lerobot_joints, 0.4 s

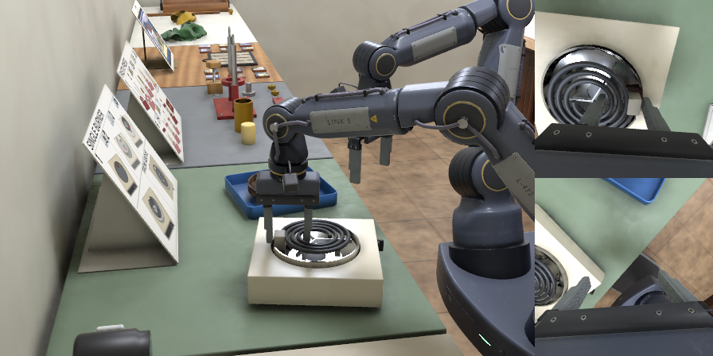R joints 1 -13 7 119 -19 76 -119, 285 -258 145, 0 0 -100, -77 -64 0, 110. L joints -42 56 -5 59 -11 78 116, 493 -119 86, 0 0 -100, 96 -28 0, 58. Torso joints 433. Base. Camera 750 929 653, -19 -90 -39, -98 21 -2
{"right_j1.pos": 1.1, "right_j2.pos": -12.7, "right_j3.pos": 6.9, "right_j4.pos": 119.3, "right_j5.pos": -18.9, "right_j6.pos": 76.1, "right_j7.pos": -119.0, "right_grip.pos": 100, "left_j1.pos": -42.2, "left_j2.pos": 55.9, "left_j3.pos": -5.0, "left_j4.pos": 59.4, "left_j5.pos": -11.3, "left_j6.pos": 77.6, "left_j7.pos": 116.3, "left_grip.pos": 53, "t1.pos": 432.7, "forward.pos": 0.0, "left.pos": 0.0, "turn_left.pos": 0.0}

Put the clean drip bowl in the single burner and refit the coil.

{"right_j1.pos": 1.1, "right_j2.pos": -12.7, "right_j3.pos": 6.9, "right_j4.pos": 119.3, "right_j5.pos": -18.9, "right_j6.pos": 76.1, "right_j7.pos": -119.0, "right_grip.pos": 100, "left_j1.pos": -43.1, "left_j2.pos": 54.2, "left_j3.pos": -5.1, "left_j4.pos": 57.1, "left_j5.pos": -11.1, "left_j6.pos": 81.7, "left_j7.pos": 116.2, "left_grip.pos": 53, "t1.pos": 432.6, "forward.pos": 0.0, "left.pos": 0.1, "turn_left.pos": 0.0}
